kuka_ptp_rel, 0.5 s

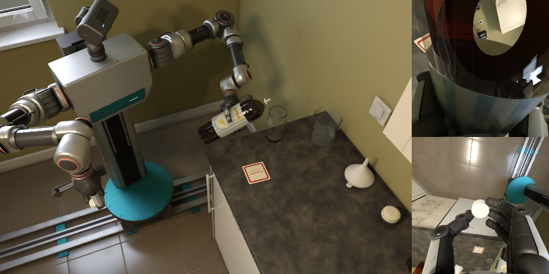R joints 127 39 -105 92 119 -98 -129, 596 -277 308, 0 0 -100, -100 1 0, 22, tips 0 -20 145, 23 18 146, 0 20 147, -23 16 146. L joints 102 100 -119 126 -137 -11 6, 498 338 148, 83 -56 -5, -23 -42 88, 61, tips 0 40 144, 23 -35 146, 0 -39 146, -23 -42 146. Torso joints 691. Base. Camera 1261 -309 1250, -54 36 -76, 59 81 -4

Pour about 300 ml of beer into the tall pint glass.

R: GRIP(7.3)
L: PTP_REL {A1 0.05, A2 0.03, A3 0.00, A4 0.04, A5 -0.16, A6 0.04, A7 0.17}
L: GRIP(44.6)
L: SET_thumb({thumb_x 0.0, thumb_y -1.7, thumb_z -1.2})
L: SET_index({index_x 0.0, index_y 0.3, index_z -1.1})
L: SET_ring({ring_x 0.0, ring_y 1.0, ring_z -0.3})
